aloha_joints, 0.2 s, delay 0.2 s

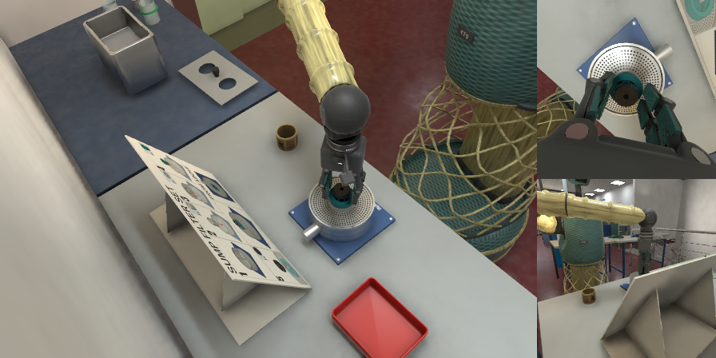R joints 102 2 81 85 -77 -82 -151, 691 266 121, 1 1 -100, 79 -62 0, 50. Torso joints 572. Camera 958 750 875, -14 -60 -79, -93 36 -11
[1.782, 0.033, 1.416, 1.478, -1.348, -1.435, -2.632, 0.45, 0.572]

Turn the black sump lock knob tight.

[1.825, 0.024, 1.361, 1.480, -1.299, -1.389, -1.843, 0.01, 0.572]
